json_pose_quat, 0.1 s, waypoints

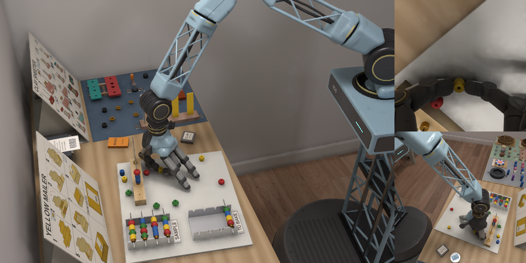R 765 -30 16, -2 2 -100, -79 62 3, 15, tips 0 -22 157, 30 120 161, 0 16 159, -30 119 162. Camera 841 1237 1228, -12 -76 -63, -99 16 0
{"arm": {"position": [0.765, -0.030, 0.016], "rotation": [0.004, 0.437, -0.900, -0.014], "gripper": 0.015, "thumb": [0.000, -0.022, 0.157], "index": [0.030, 0.120, 0.161], "middle": [0.000, 0.016, 0.159], "ring": [-0.030, 0.119, 0.162]}}

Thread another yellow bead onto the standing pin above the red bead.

{"arm": {"position": [0.765, -0.030, 0.022], "gripper": 0.001, "thumb": [0.000, -0.018, 0.157], "index": [0.030, 0.112, 0.167], "middle": [0.000, 0.011, 0.157], "ring": [-0.030, 0.111, 0.168]}}
